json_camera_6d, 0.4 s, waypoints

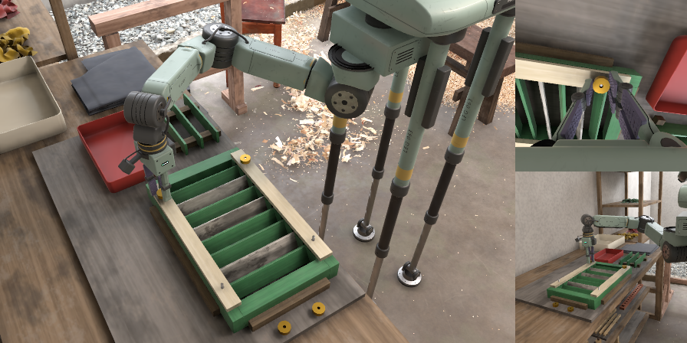R -231 45 1202, 0 71 71, -65 -53 54, 25. Base. Camera 981, 0 -71 -71
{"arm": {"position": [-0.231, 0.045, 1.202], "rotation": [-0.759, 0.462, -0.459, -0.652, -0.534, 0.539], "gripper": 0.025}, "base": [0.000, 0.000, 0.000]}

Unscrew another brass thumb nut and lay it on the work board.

{"arm": {"position": [-0.231, 0.045, 1.202], "rotation": [0.123, 0.700, -0.704, -0.992, 0.089, -0.085], "gripper": 0.000}, "base": [0.000, 0.000, 0.000]}
